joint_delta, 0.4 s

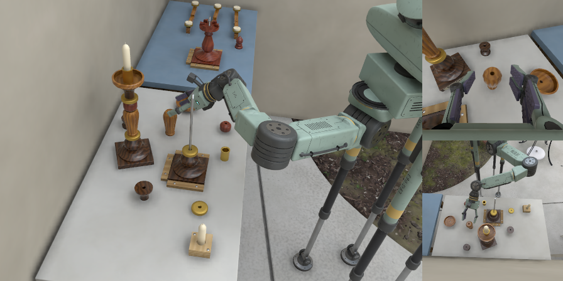R joints -26 102 95 122 132 61 -79, 719 -336 132, 63 -43 -64, -56 -83 0, 70. Torso joints 602. Camera 893 771 978, -20 -72 -66, -98 21 7

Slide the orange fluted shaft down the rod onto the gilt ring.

R507487512491516497498500
